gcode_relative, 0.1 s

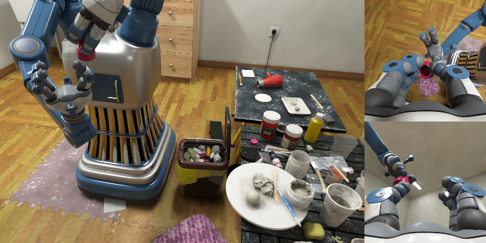R 528 121 538, 19 13 97, 58 -82 0, 52, tips 0 -38 116, 15 37 117, -15 36 117. L 524 191 616, 23 -59 -77, -94 -34 -3, 12, tips 0 19 116, 15 -12 115, -15 -20 118. Camera 984 480 777, -80 -14 -59, -18 98 1

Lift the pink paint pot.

T1 G91 G1 X0.0 Y0.0 Z0.0 A0.0 B0.0 C0.0 S52.0
T2 G91 G1 X4.6 Y-15.3 Z-1.0 A-0.1 B0.0 C-1.3 S0.0
T2 M100 (index) 0.0 -1.5 1.2
